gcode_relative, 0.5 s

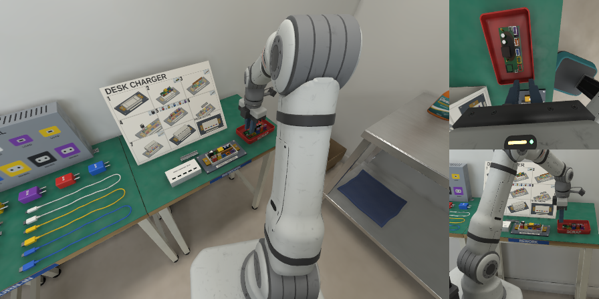R 568 -59 872, 0 0 -100, -90 -43 0, 19. Camera 2 138 1390, 66 -11 -74, -16 -99 0

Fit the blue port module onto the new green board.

G91 G1 X31.4 Y-45.9 Z-16.5 A0.2 B-0.3 C0.7 S19.1
